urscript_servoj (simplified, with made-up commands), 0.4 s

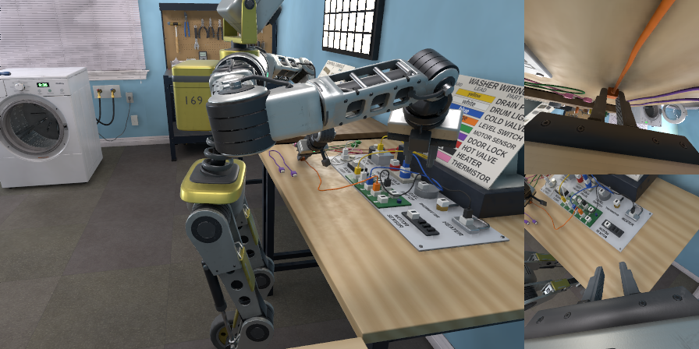R joints 99 86 -89 108 118 -73 -44, 415 -320 274, 26 52 -81, 90 -44 0, 28. L joints 80 53 -129 116 65 -100 6, 249 385 20, -29 69 -67, -93 -38 1, 17. Torso joints 455. Base. Camera 133 -990 515, -3 92 -39, 100 3 0
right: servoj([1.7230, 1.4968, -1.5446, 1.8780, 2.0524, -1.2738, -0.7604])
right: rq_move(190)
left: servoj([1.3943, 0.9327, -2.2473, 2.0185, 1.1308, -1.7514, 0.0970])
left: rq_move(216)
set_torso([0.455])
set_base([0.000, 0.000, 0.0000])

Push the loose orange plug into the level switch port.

left: servoj([1.5940, 0.9233, -2.1070, 2.0787, 1.3469, -1.8564, 0.0108])
left: rq_move(255)
set_base([0.000, 0.000, -0.0002])
